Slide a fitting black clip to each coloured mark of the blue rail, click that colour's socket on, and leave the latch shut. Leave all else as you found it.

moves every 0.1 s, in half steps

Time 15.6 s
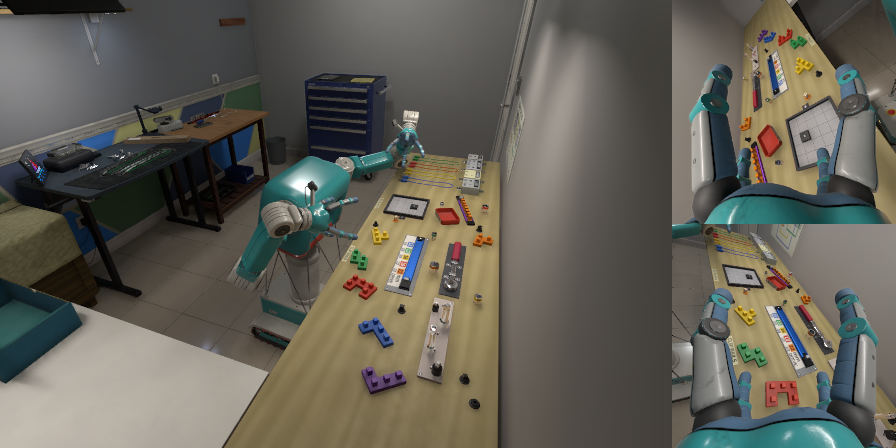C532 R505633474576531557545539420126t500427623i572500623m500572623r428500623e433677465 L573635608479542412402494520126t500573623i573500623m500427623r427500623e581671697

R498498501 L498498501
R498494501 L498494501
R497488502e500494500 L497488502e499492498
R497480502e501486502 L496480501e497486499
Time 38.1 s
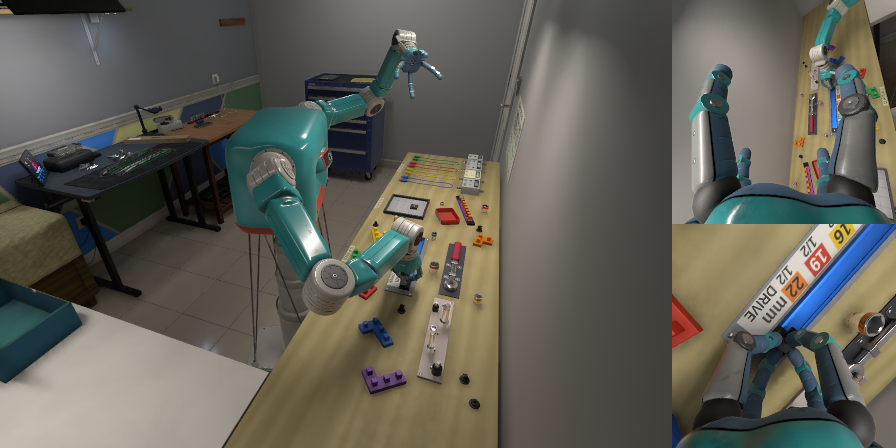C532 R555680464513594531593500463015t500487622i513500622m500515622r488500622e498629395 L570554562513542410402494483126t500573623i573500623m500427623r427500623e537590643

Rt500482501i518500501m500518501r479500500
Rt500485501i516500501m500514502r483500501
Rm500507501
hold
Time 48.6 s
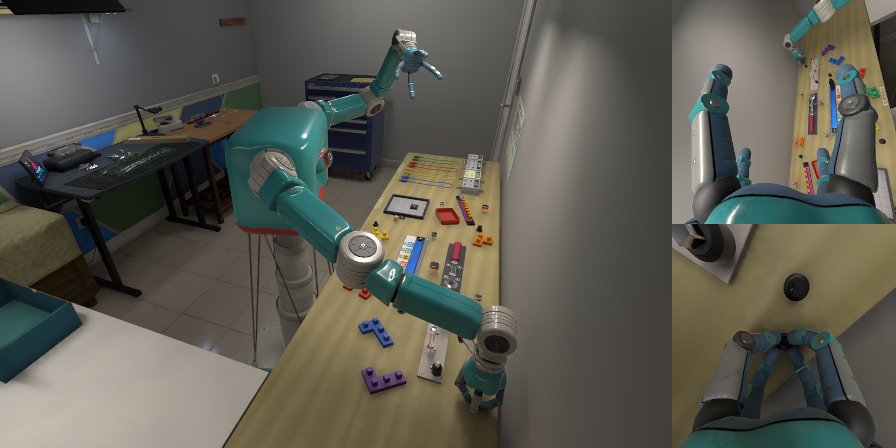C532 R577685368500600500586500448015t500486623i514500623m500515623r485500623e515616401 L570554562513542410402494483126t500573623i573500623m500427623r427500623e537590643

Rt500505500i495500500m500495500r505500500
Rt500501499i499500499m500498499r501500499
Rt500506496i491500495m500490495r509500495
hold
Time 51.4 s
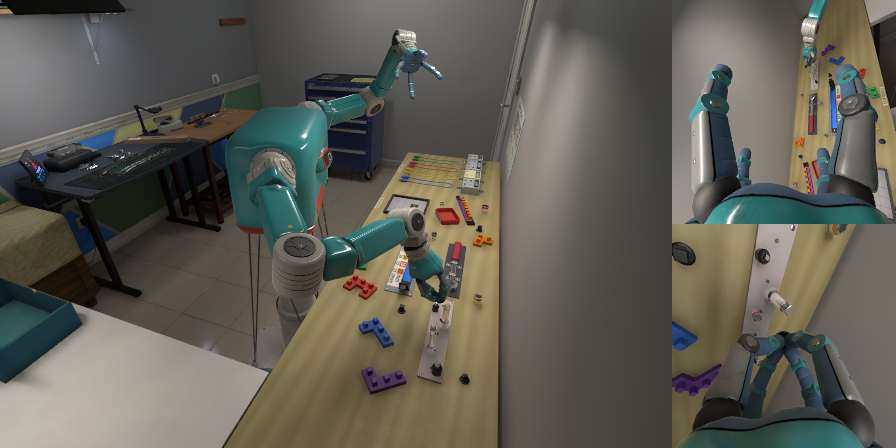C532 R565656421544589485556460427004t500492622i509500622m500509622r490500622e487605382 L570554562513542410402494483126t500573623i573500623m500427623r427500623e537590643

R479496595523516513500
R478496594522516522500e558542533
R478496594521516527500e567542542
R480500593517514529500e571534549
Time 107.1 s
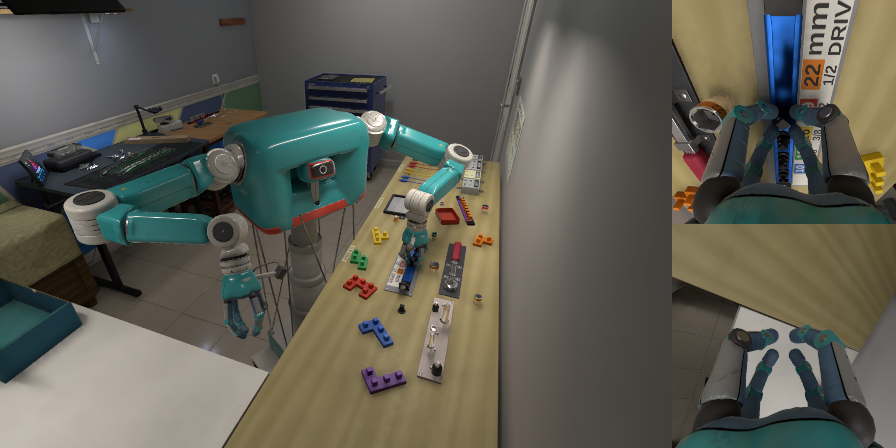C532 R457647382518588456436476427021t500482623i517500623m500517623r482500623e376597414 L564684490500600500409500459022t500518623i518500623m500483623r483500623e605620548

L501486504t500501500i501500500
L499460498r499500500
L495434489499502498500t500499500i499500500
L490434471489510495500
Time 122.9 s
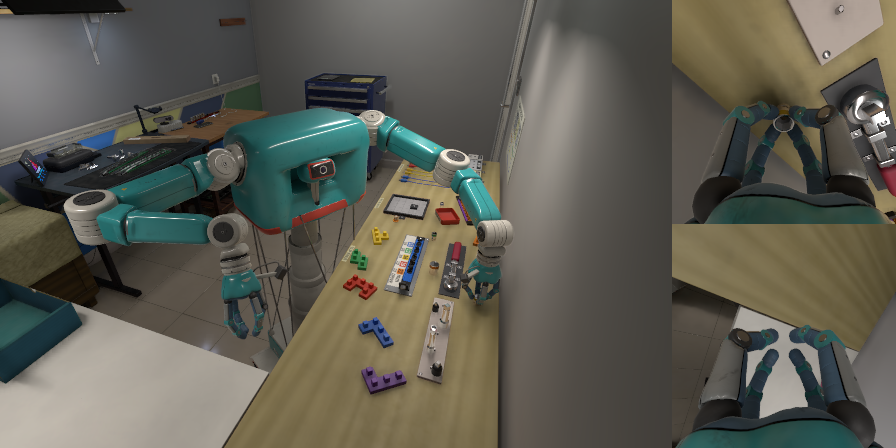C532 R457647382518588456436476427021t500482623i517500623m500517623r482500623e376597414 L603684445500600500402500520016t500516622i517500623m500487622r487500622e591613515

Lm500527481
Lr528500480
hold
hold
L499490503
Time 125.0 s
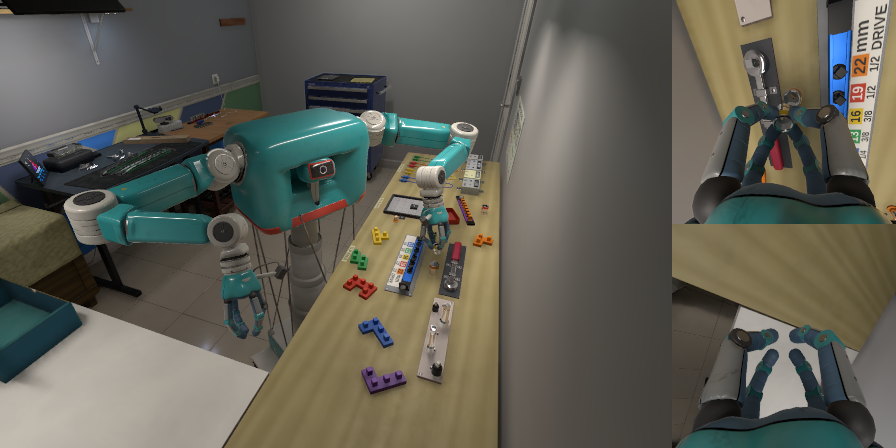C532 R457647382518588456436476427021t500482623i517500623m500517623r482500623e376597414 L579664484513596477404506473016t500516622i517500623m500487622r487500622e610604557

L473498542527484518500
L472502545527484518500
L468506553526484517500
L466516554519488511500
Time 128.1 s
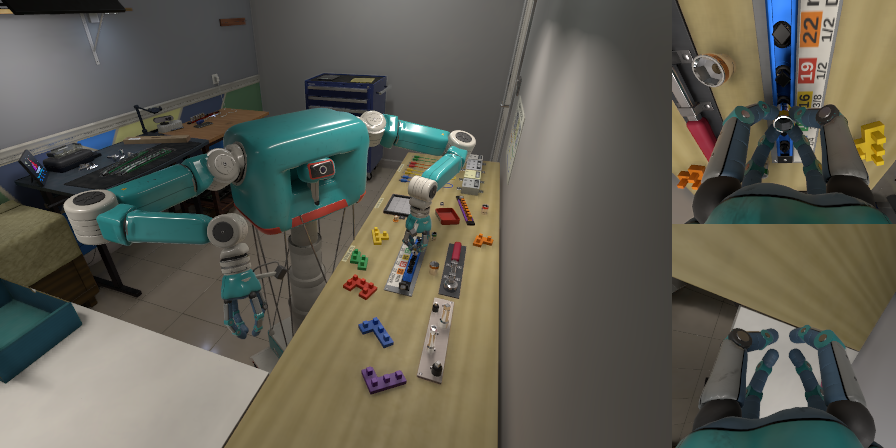C532 R457647382518588456436476427021t500482623i517500623m500517623r482500623e376597414 L567677499500600500409500460016t500516622i516500622m500487622r487500622e609611557

L500500500500490500500i470502480m502527482r528502481
L500500500500490500500i470502480m502526482r528502481
L502500499500488500500i470502479m502527481r528502480
L503500501500488500500i470502479m502527481r528502480
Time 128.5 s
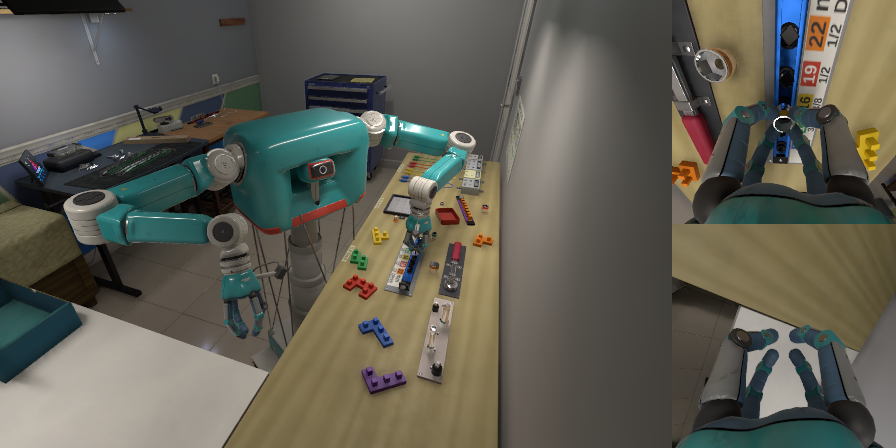C532 R457647382518588456436476427021t500482623i517500623m500517623r482500623e376597414 L567677498500600500412500452016t500516622i516500622m500487622r487500622e609612557

L502500503500490500500i470502479m502527481r528502480
L500498500500500500500i470502479m502526481r528502480
Li470502480m502526482r527502481
Lt501480487i470502479m502527481r528502480
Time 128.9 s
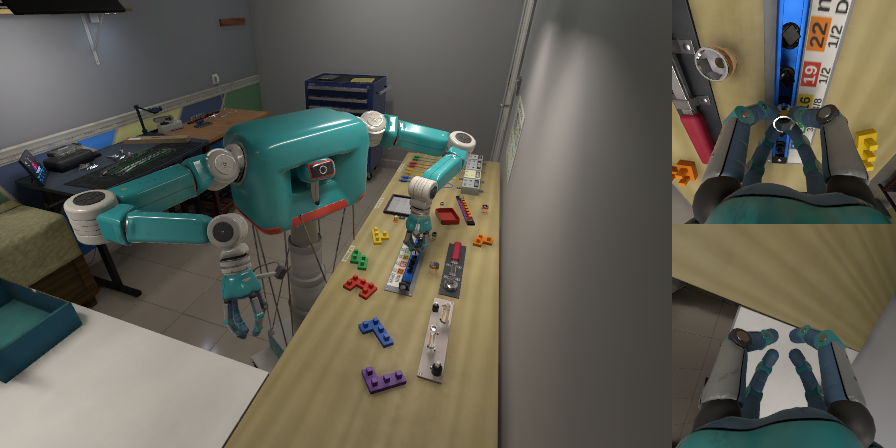C532 R457647382518588456436476427021t500482623i517500623m500517623r482500623e376597414 L567677498500600500412500452016t500516622i516500622m500487622r487500622e609612557

Li470502479m503526481r528502480
Li470502479m503526481r528502480
Lt501482489i472502482m502524484r525502483
L500500500t500491496i486501494m501512494r512501494
L500502500t500501500i500500501m500500501r500500501
Lt500502500i501500500m500498500r498500500
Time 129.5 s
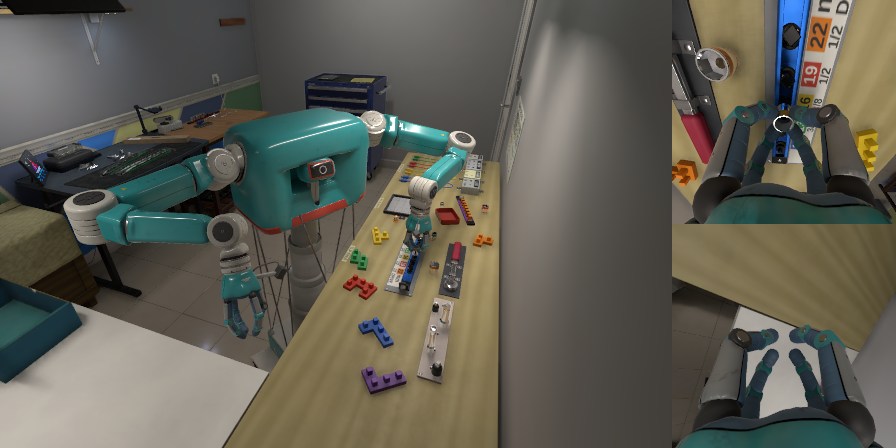C532 R457647382518588456436476427021t500482623i517500623m500517623r482500623e376597414 L568677498500600500412500452019t500518622i518500624m500486623r486500623e609612557

Li501500500
L498492501i500500499
L498478501
L499474498
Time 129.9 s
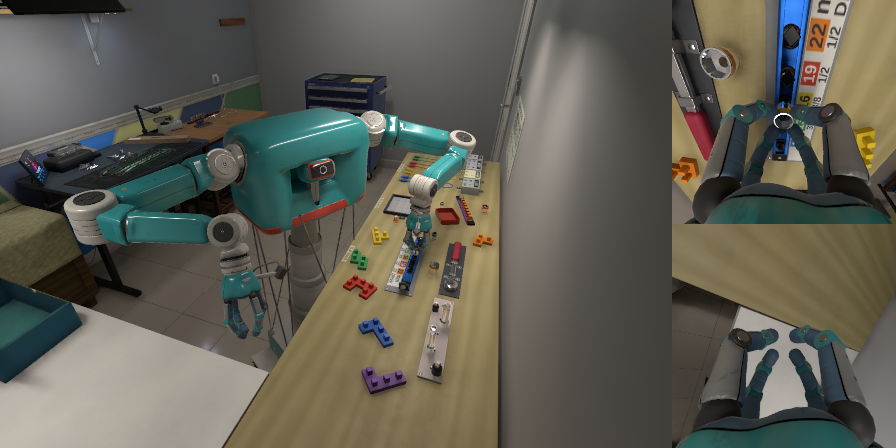C532 R457647382518588456436476427021t500482623i517500623m500517623r482500623e376597414 L568675498500600500413500451021t500519622i519500623m500484622r485500623e609611557

L499478498i499500499
L498486501m500498500r498500500
Li501500500m500497500r496500500
Lt500500501m500496501
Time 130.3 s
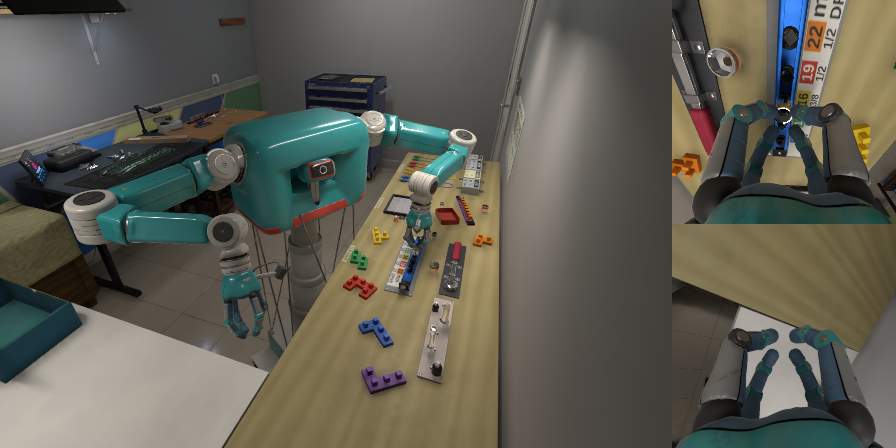C532 R457647382518588456436476427021t500482623i517500623m500517623r482500623e376597414 L567673498500600500413500451022t500518622i518500622m500483622r483500623e609610557

Lt500501501
Li500500501m500500501r501500501
Lt500496500i497500500m500504500r504500500
Li496500500m500505500r504500500
Lt500495500i495500500m500505500r505500500
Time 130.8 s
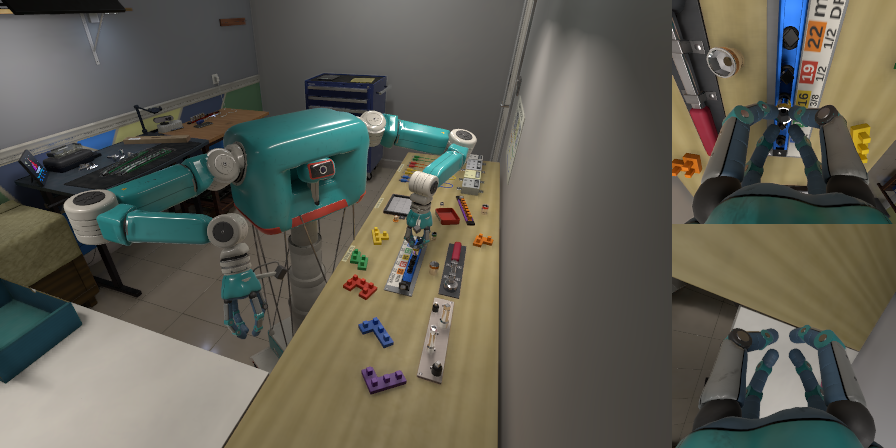C532 R457647382518588456436476427021t500482623i517500623m500517623r482500623e376597414 L567673498500600500413500451018t500516623i517500623m500484623r484500623e609610557

Lt500496500i496500500m500505500r505500500
L500496500t500496500i496500500m500504500
Lt500499500i497500499m500503499r503500499
Lt500492496i487500494m500513493r513500493
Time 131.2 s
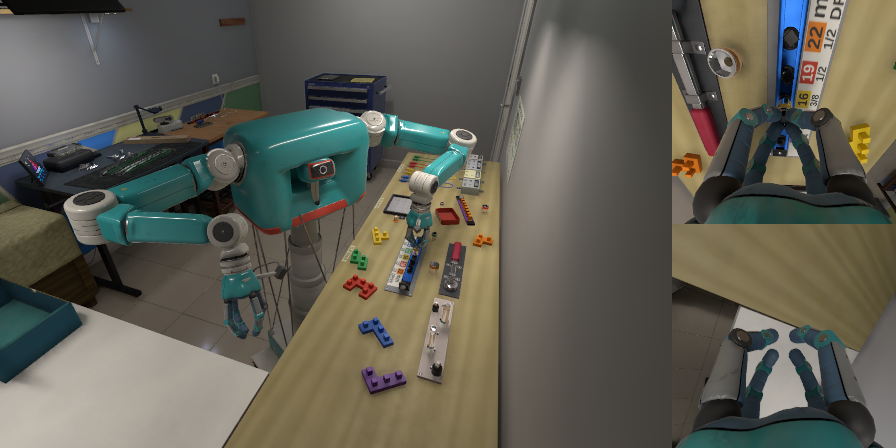C532 R457647382518588456436476427021t500482623i517500623m500517623r482500623e376597414 L568673498500600500413500451010t500512623i512500622m500489623r489500623e609610556

L498498501t500499500i499500500m500501500r501500500
Lt500494497i493500496m500508496r508500496
L498500501t500498499i497500498m500505498r504500498
L498502501t500501501i501500501m500500501r499500501
L500502500t500500501i499500501m500501500r501500500
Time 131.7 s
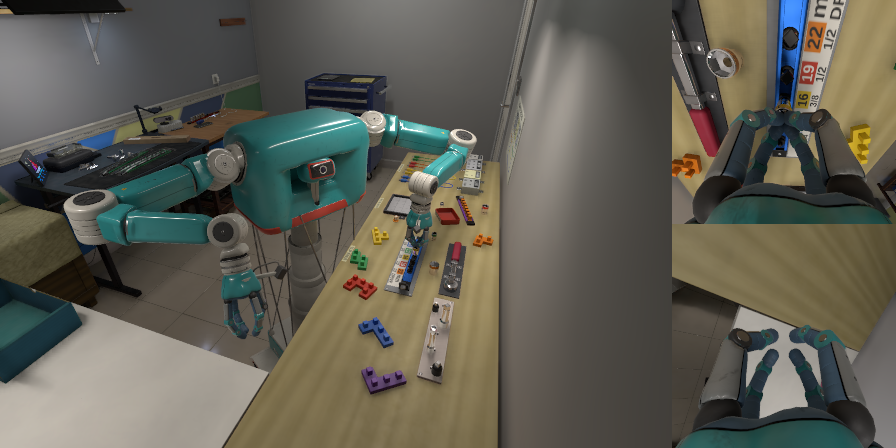C532 R457647382518588456436476427021t500482623i517500623m500517623r482500623e376597414 L567673498500600500413500451003t500509622i508500621m500492622r492500621e609610556

L501506502i499500500m500502499
L499510503t500501501i502500501m500498501r498500501
L499514503t500502501m500497501
L501520502t500503501
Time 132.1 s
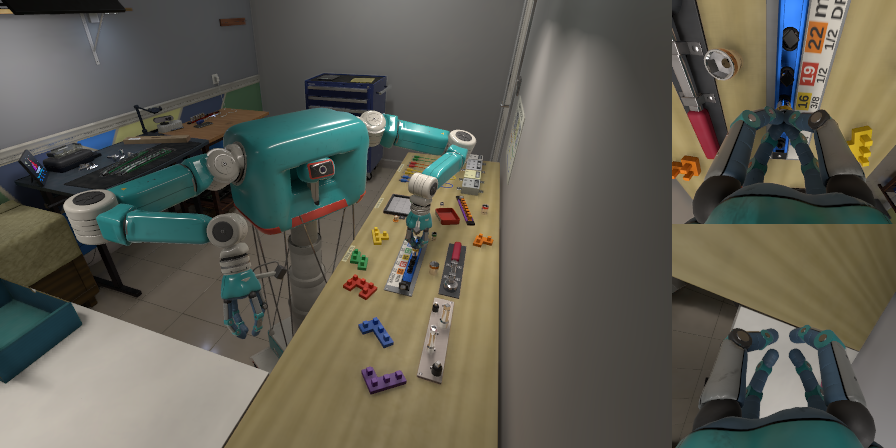C532 R457647383518588456436476427021t500482623i517500623m500517623r482500623e376597414 L567675498500600499413500452003t500509622i509500622m500492622r492500622e609611556

L501522502t500503502i502500502m500496502r497500502
L501524504t500504502r496500502
L501524504t500505503r495500503
Lt500506503i504500503m500495503
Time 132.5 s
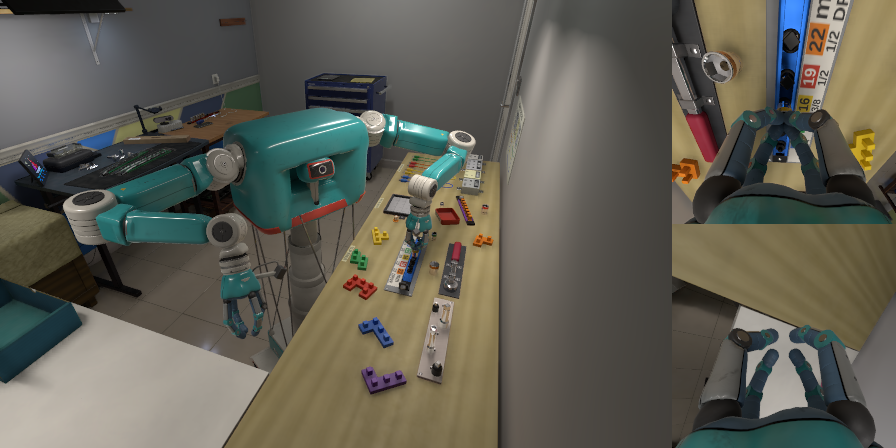C532 R457647383518588456436476427021t500482623i517500623m500517623r482500623e376597414 L567676497500600499412500452003t500508621i508500622m500491622r491500622e609612556

Lm500495502r495500503
Lt500506504i505500503m500494503r494500503
Lt500509504i508500504m500492503r492500503
L501506504t500512504i511500504m500489503r489500503
L501490502500500500500t500513504i512500504r488500503
L501462502496498498500t500507502i511500503m500489503r489500503
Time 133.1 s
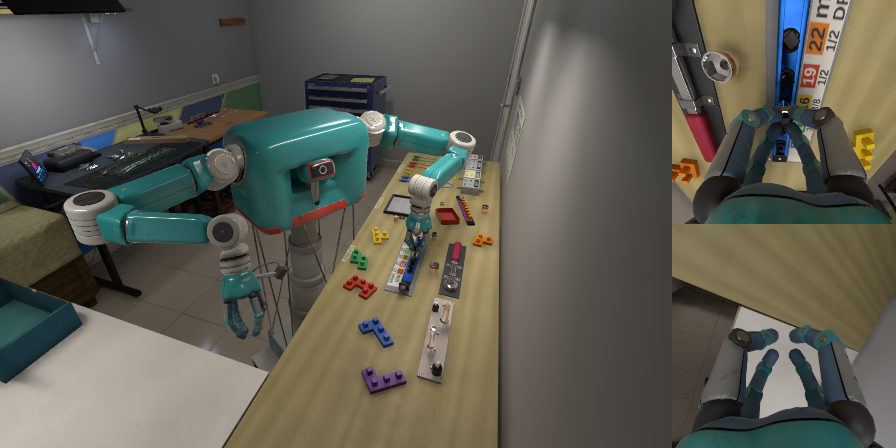C532 R457647382518588456436476427021t500482623i517500623m500517623r482500623e376597414 L567675497500600499412500452019t500518625i515500624m500485624r485500624e609611556

L502432503495496496500t500498499i503500500m500497500r497500501
L522424514491490494500t500495498i497500498m500503499r503500499
L547430527488482493500t500495498i495500498m500505498r505500498
L566448538487474492500
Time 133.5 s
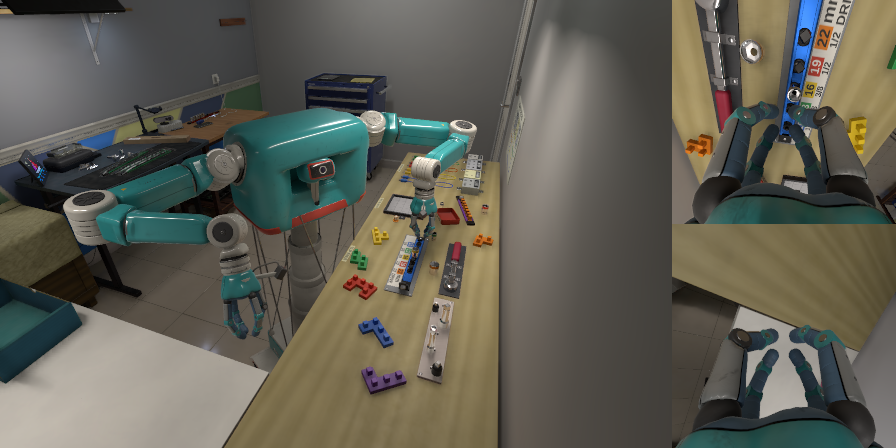C532 R457647382518588456436476427021t500482623i517500623m500517623r482500623e376597414 L573661500504600493417500445018t500515624i516500624m500484624r483500624e611602564

L578468544490470492500
L582484547490468492500
L582494544489468491500r501500500
L578498542489468488500
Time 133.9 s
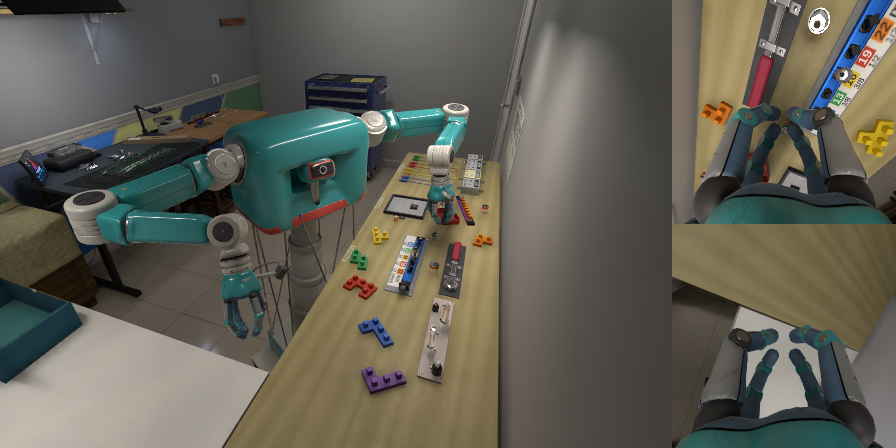C532 R457647382518588456436476427021t500482623i517500623m500517623r482500623e376597414 L591657510513598487432499427015t500514623i514500623m500485623r485500623e608592584

L574498542489468488500
L572498539487472484500
L569498538486472483500
L566498538488472482500
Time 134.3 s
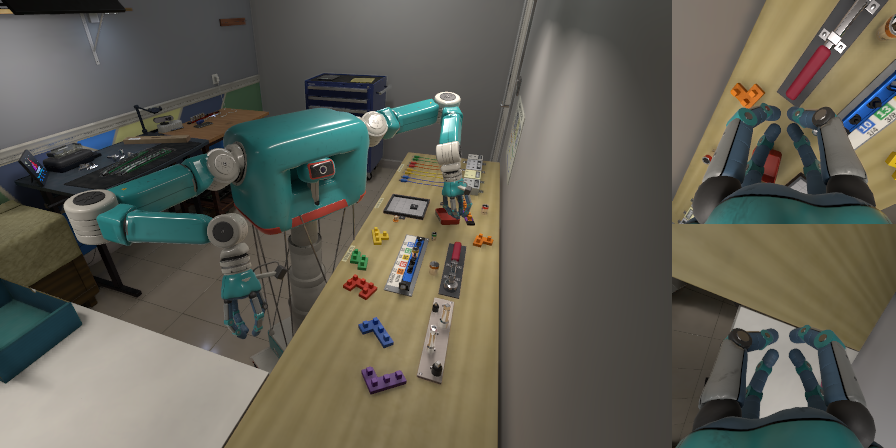C532 R457647382518588456436476427021t500482623i517500623m500517623r482500623e376597414 L607657518527594482450498413015t500514623i514500623m500485623r486500623e603585596

L564498534488474479500
L564500534492476481500
L572500539496476486500
L568498537498480494500
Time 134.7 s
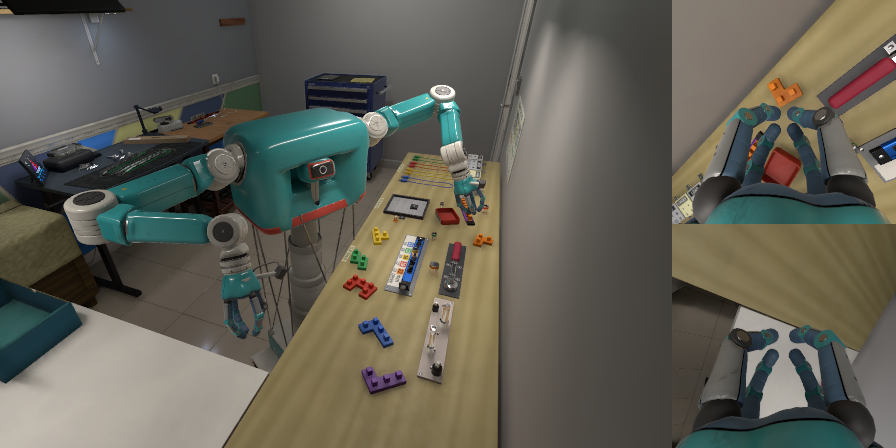C532 R457647382518588456436476427021t500482623i517500623m500517623r482500623e376597414 L622657526543589483467498405015t500514623i514500623m500485623r486500623e599581602

L560496532499486498500
L545496525499494498500
L532498519499498498500
L519498511
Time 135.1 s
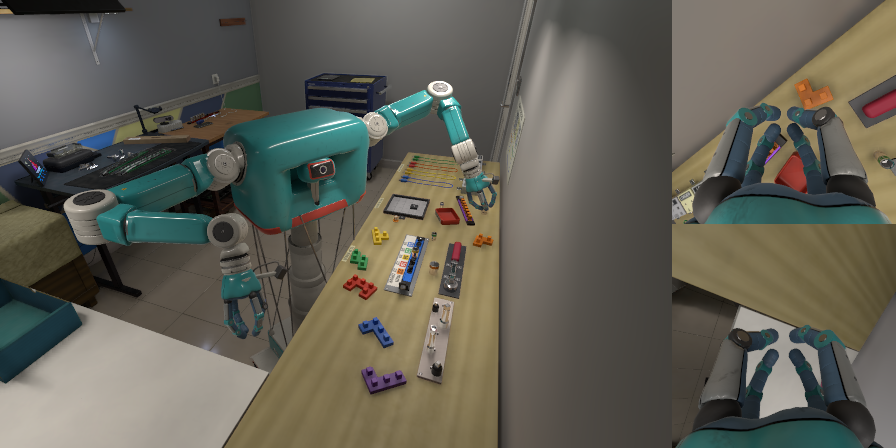C532 R457647382518588456436476427021t500482623i517500623m500517623r482500623e376597414 L633657532545588486474498404015t500514623i514500623m500485623r486500623e597579604

L511498505
hold
hold
hold
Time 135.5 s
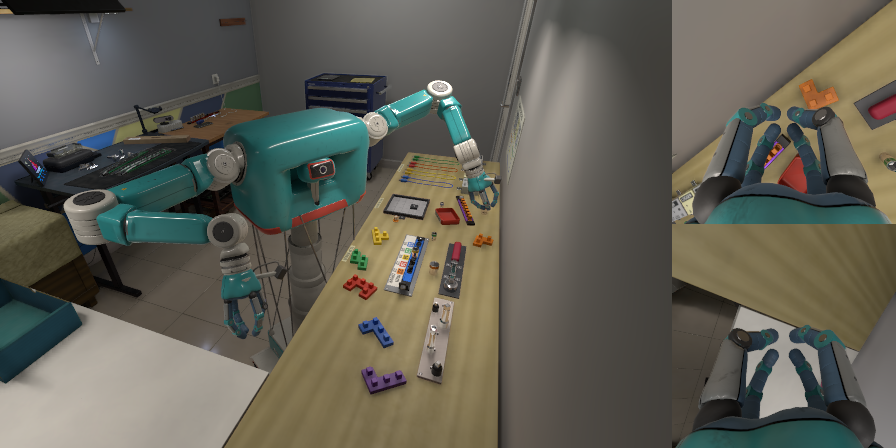C532 R457647382518588456436476427021t500482623i517500623m500517623r482500623e376597414 L635657533545588486474498404015t500514623i514500623m500485623r486500623e597578604

B499500506
B498500521
L498498504 B497500539
R501496502 B496501554
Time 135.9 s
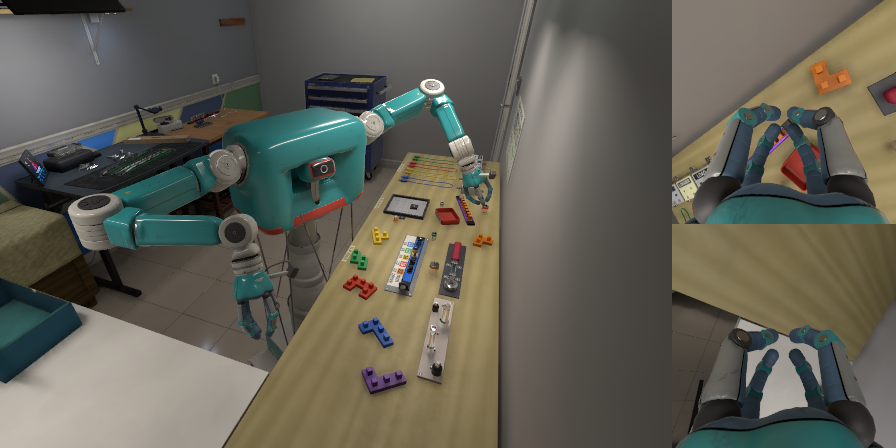C532 R466647382521588457442476422021t500482623i517500623m500517623r482500623e381597410 L632657545546588489481498402015t500514623i514500623m500485623r486500623e592578612

R503498501 L499498503 B495502561
B494503564
R500498500 B495505558
R500498500 B496507547
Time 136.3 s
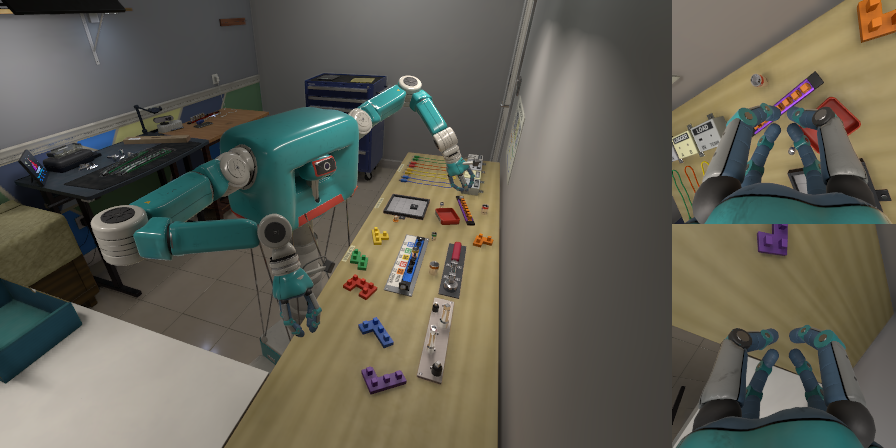C532 R488647384528588461455476414021t500482623i517500623m500517623r482500623e400597397 L625657572547588496497498400015t500514623i514500623m500485623r486500623e574578631

B498508532
R498498501 L502498499
R496498498 L502498496
hold
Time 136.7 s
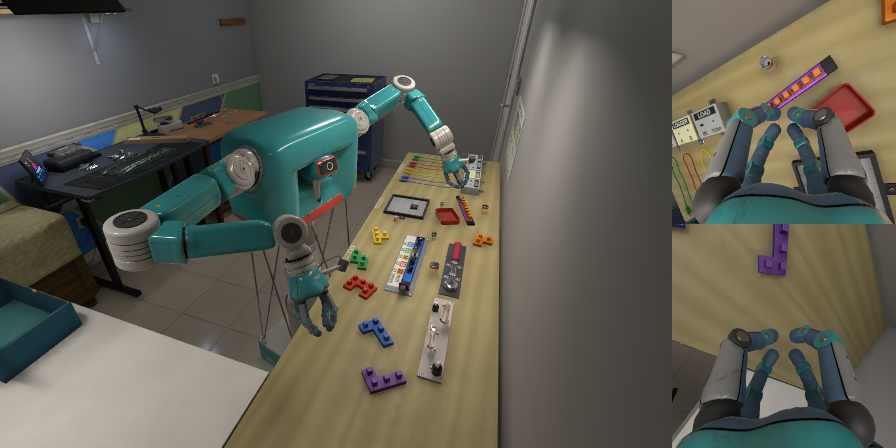C532 R495647384529588463459476412021t500482623i517500623m500517623r482500623e408597393 L624657578547588499501498400015t500514623i514500623m500485623r486500623e568578637

hold
hold
hold
L506500501t500507500i507500500m500494500r493500500 B500500500
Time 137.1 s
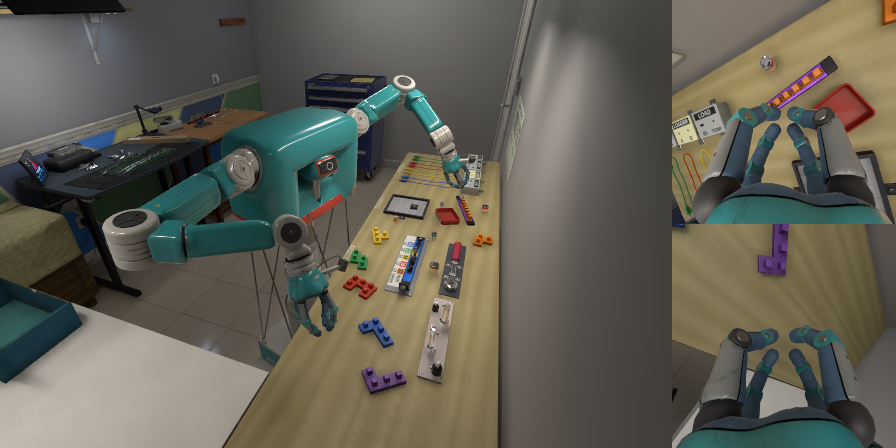C532 R495647384529588463459476412021t500482623i517500623m500517623r482500623e408597393 L624657578547588499501498400015t500514623i514500623m500485623r486500623e568579636

L514504500502502499500t500515500i515500500m500485500r485500500
L532510498505508504500t500518500i518500500m500482500r482500500
L543514500508514509500
L545514503510518515500
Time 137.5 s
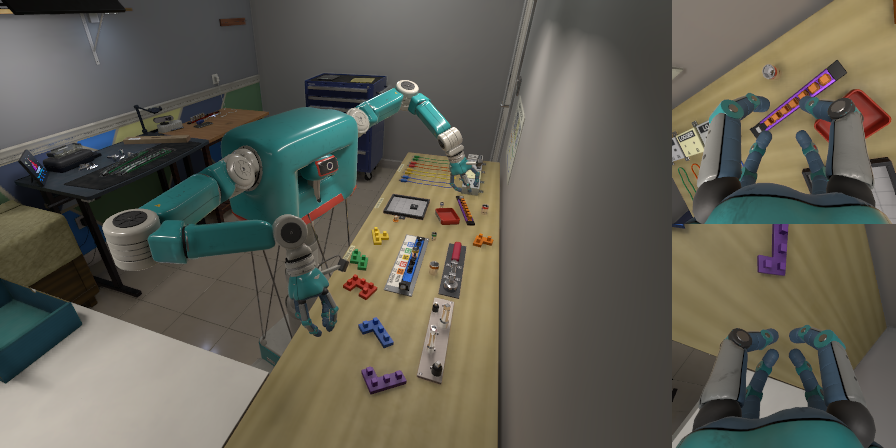C532 R495647384529588463459476412021t500482623i517500623m500517623r482500623e408597393 L632660578543590499494502400050t500532623i531500623m500469623r469500623e572582634

L544514502510520522500
L542512498508520526500
L538510499506520527500
L536512500504520528500
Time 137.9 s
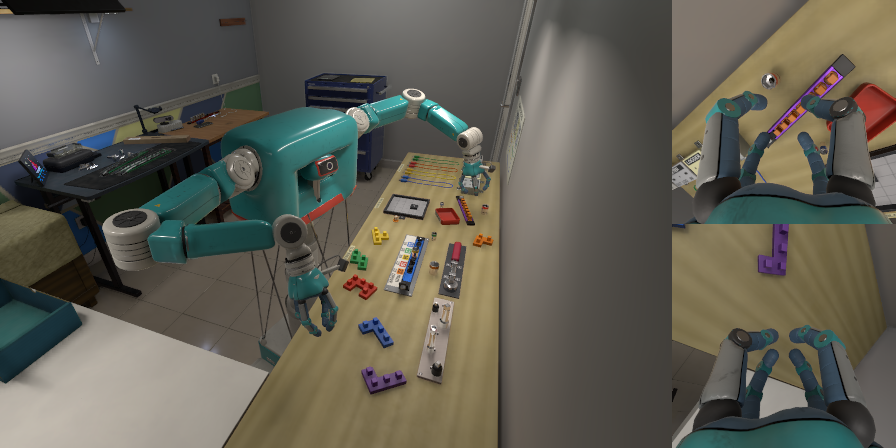C532 R495647384529588463459476412021t500482623i517500623m500517623r482500623e408597393 L640663578524597500478505402053t500533623i533500623m500467623r467500623e578589629

L538512499504520528500
L536514500505518526500
L534514501503516522500
L534518501501514519500
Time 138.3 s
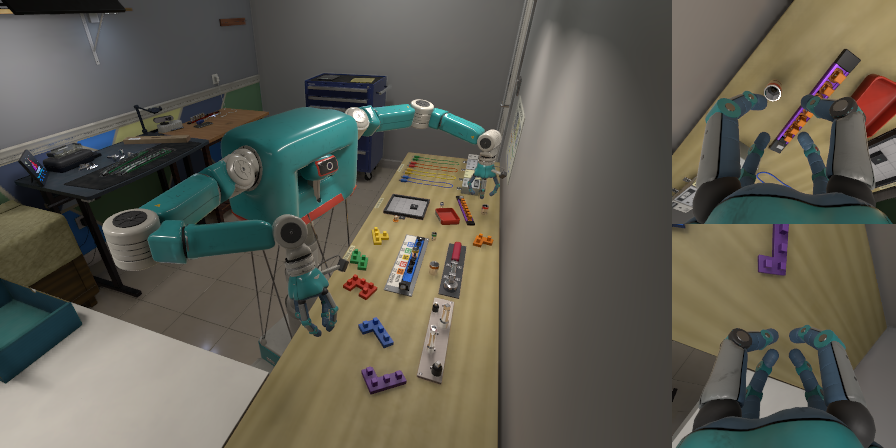C532 R495647384529588463459476412021t500482623i517500623m500517623r482500623e408597393 L648667578505600500465502406053t500533623i533500623m500467623r467500623e585597618

L533524499500510514500
L523526499500504507500
L510522501
L502512503
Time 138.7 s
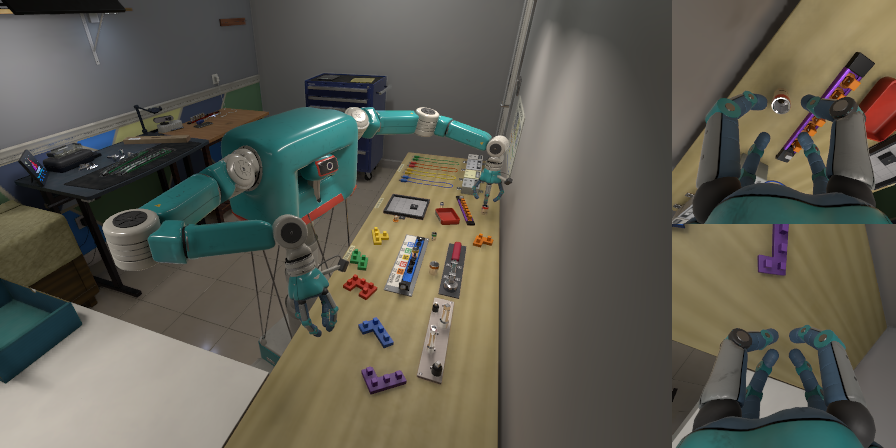C532 R495647384529588463459476412021t500482623i517500623m500517623r482500623e408597393 L652673577500600500462500407053t500533623i533500623m500467623r467500623e589603610

L499504503
hold
hold
hold
hold
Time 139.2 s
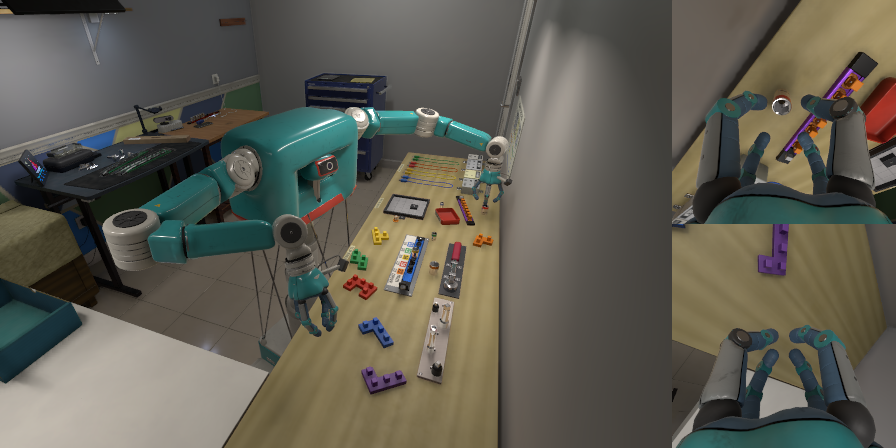C532 R495647384529588463459476412021t500482623i517500623m500517623r482500623e408597393 L652673577500600500463500407053t500533623i533500623m500467623r467500623e589604610

L498498501500504500500
L501498502500508500500
L501498502500516500500
L501496502500526500500
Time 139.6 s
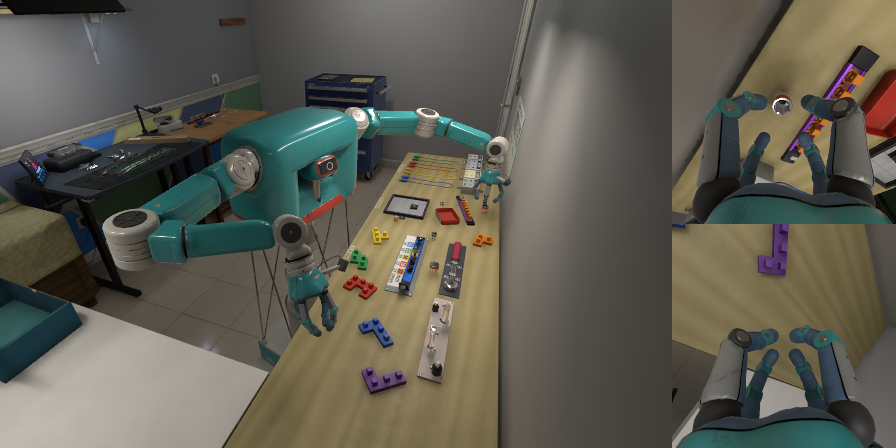C532 R495647384529588463459476412021t500482623i517500623m500517623r482500623e408597393 L652673578500600500454500411053t500533623i533500623m500467623r467500623e589604609

L500496500500532500500
L500496500500534500500
L501498502499536498500
L501498502499538498500
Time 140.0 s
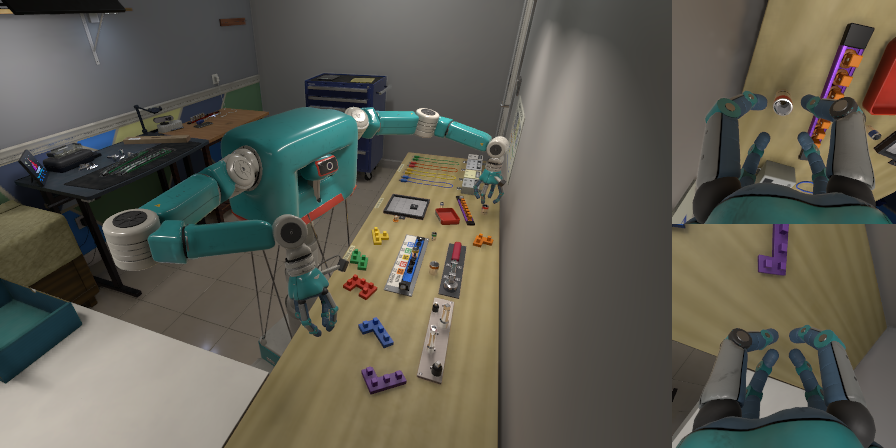C532 R495647384529588463459476412021t500482623i517500623m500517623r482500623e408597393 L653673578500600500432500427053t500533623i533500623m500467623r467500623e589604609

L501498502502538499500
L501496502502536499500
L501498502500536500500
L501498502500536500500
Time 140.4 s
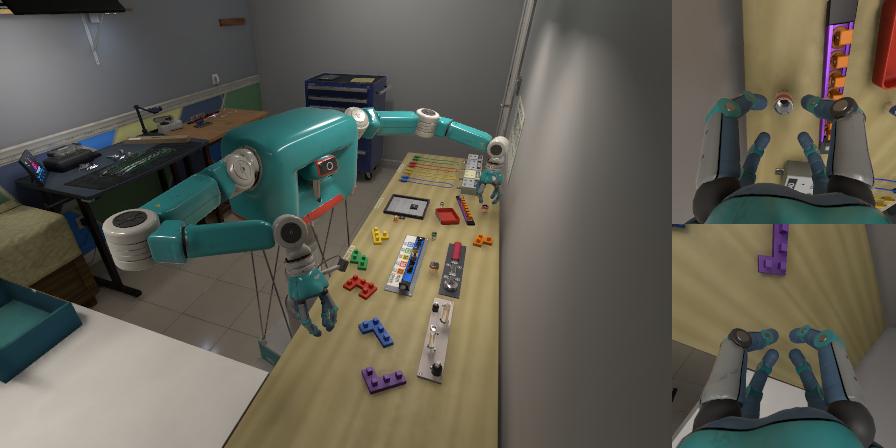C532 R495647384529588463459476412021t500482623i517500623m500517623r482500623e408597393 L653673578500600500414500449053t500533623i533500623m500467623r467500623e589604609

L500498500500536500500
L500496500500534500500
L501498502500530500500
L501498502500524500500
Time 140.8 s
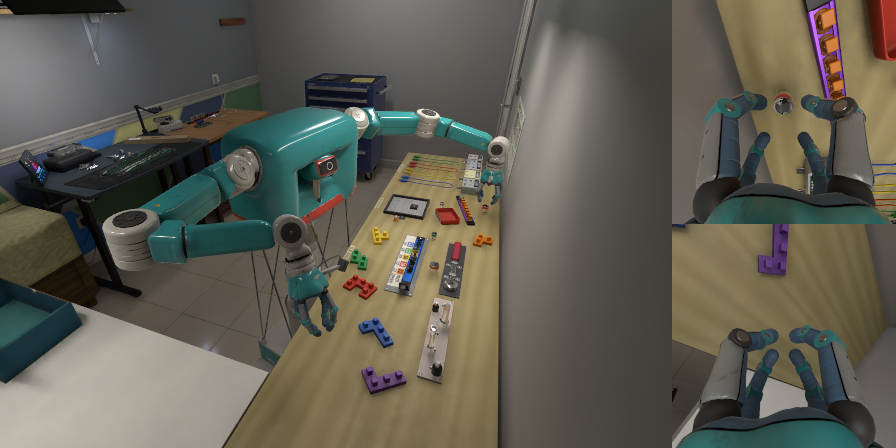C532 R495647384529588463459476412021t500482623i517500623m500517623r482500623e408597393 L653674578500600500404500471053t500533623i533500623m500467623r467500623e589604608

L500498500500518500500
L500496500500512500500
L501496502500506500500
L501498502500504500500
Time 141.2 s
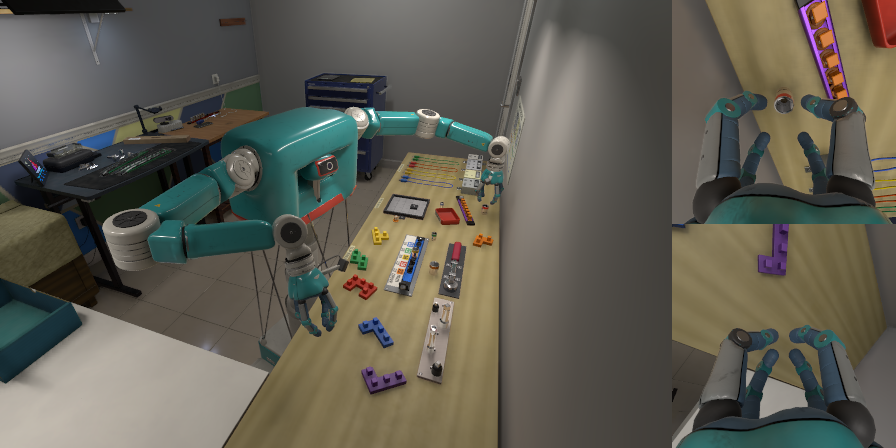C532 R495647384529588463459476412021t500482623i517500623m500517623r482500623e408597393 L654673578500600500402500479053t500533623i533500623m500467623r467500623e590604608

hold
hold
hold
L497500499499514498500t500495500i495500500m500505500r505500500
L496504498499528498500
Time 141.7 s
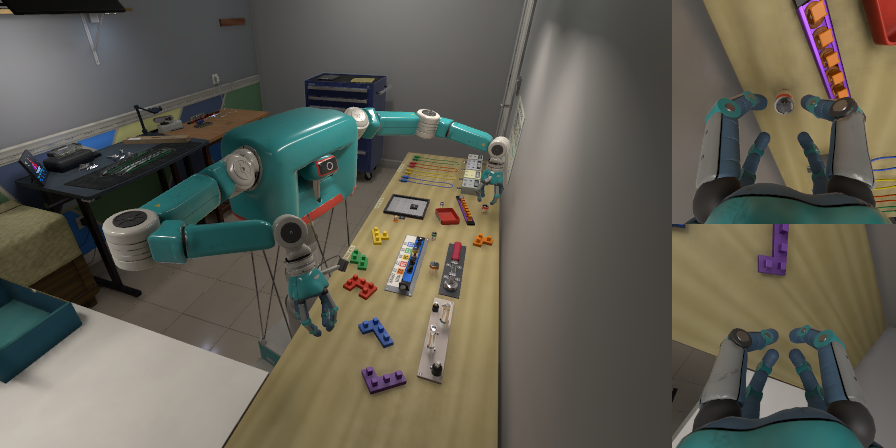C532 R495647384529588463459476412021t500482623i517500623m500517623r482500623e408597393 L654674578500600500401500484051t500532623i532500623m500468623r468500623e590604608

L496508498500534500500t500495500i495500500m500505500r505500500
L495510496500534500500t500495500i495500500m500505500r505500500
L496514498500534500500t500495500i495500500m500505500r505500500
L497516499500532500500t500495500i495500500m500505500r505500500
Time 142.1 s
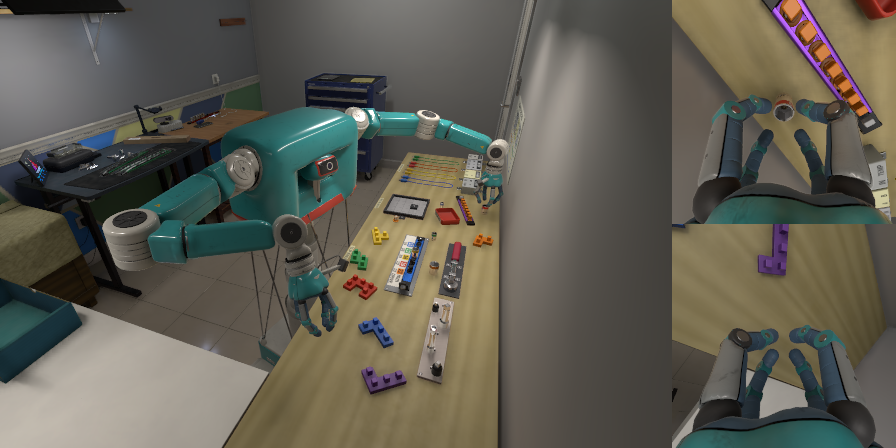C532 R495647384529588463459476412021t500482623i517500623m500517623r482500623e408597393 L653677577500600500400500510038t500525623i526500623m500474623r474500623e589606608

L498518501500518500500t500495500i495500500m500505500r505500500
L498520501t500495500i495500500m500505500r505500500
L500518500t500495500i494500500m500505500r505500500
L500514500t500495500i494500500m500505500r505500500
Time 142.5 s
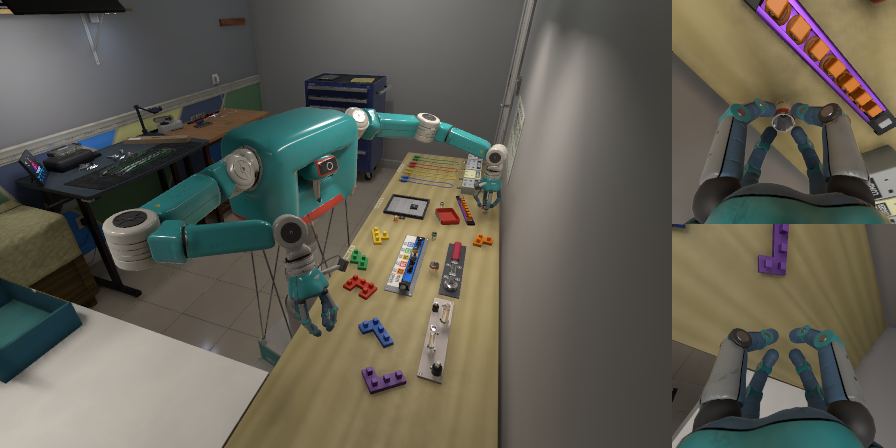C532 R495647384529588463459476412021t500482623i517500623m500517623r482500623e408597393 L653681577500600500402500518027t500519623i520500623m500479623r479500623e590608606

Lt500495500i494500500m500505500r505500500
Lt500499500i496500500m500501500r506500500
Lt500495497i492500496m500508496r508500496
Lt500486492i480500488m500520489r520500489
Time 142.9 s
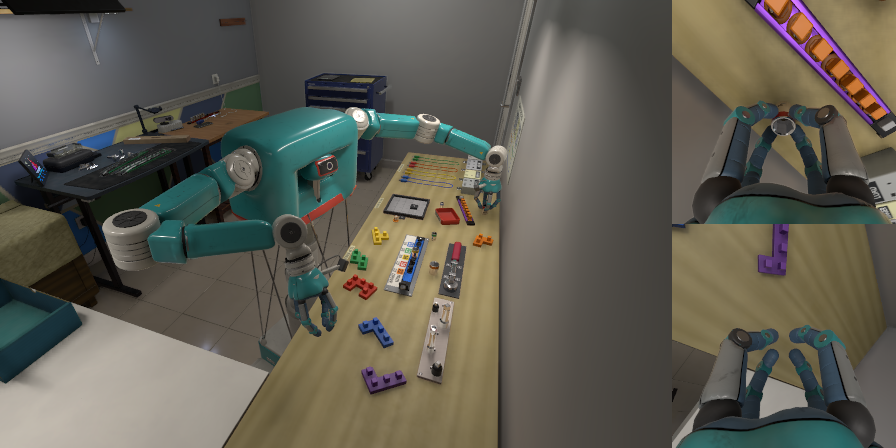C532 R495647384529588463459476412021t500482623i517500623m500517623r482500623e408597393 L653682577500600500402500518022t500517623i517500624m500481623r482500624e590609606

Lt500479487i470500479m500529481r529500480
Lt500479487i469500479m500530480r530500479
Li470500479
hold
hold
